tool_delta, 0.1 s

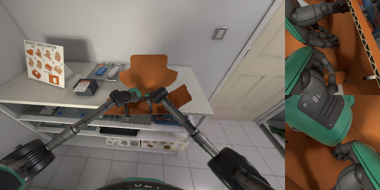R 38 510 425, 0 100 2, -18 -2 98, 86, tips 10 -4 124, 21 99 126, 5 95 125, -12 100 122, -28 98 105. L -59 487 466, -26 75 61, -92 0 -39, 0, tips 16 -40 106, 19 -54 108, 6 -46 61, -10 -43 56, -22 -42 51. Base. Head 3 43. Camera 1426, 0 70 71, 100 0 0

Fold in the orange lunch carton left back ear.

R498499511501500501502t505499500i500500500m499504501r500500500l500501499 L505497504503500502500t505482488i504515488m500501503r500500500l500500500
